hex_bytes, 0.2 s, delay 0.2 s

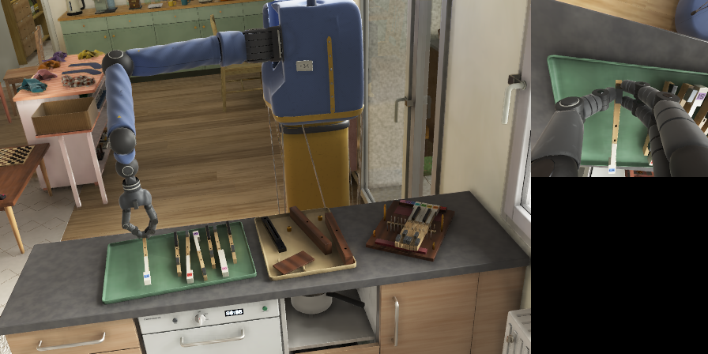R -528 1065 1722, 3 100 0, 97 -3 24, 4, tips 0 -15 176, 15 12 178, -15 12 178. Base. Camera 1131, -4 45 89, 100 8 0

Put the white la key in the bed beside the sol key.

7FA8027C0800800800FFF800800800800800800800800800800800800
